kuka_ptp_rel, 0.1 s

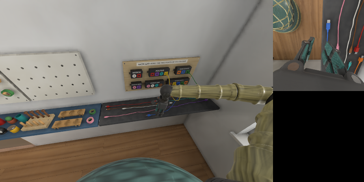R joints 101 64 67 130 -94 -73 -10, 562 -251 816, 3 7 -100, 97 -25 1, 37. Torso joints 574. Base. Camera 134 -12 1431, 76 -10 -65, -13 -99 0

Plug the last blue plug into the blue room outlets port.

PTP_REL {A1 -0.58, A2 -2.39, A3 -0.61, A4 -1.88, A5 -0.09, A6 0.29, A7 -3.40}
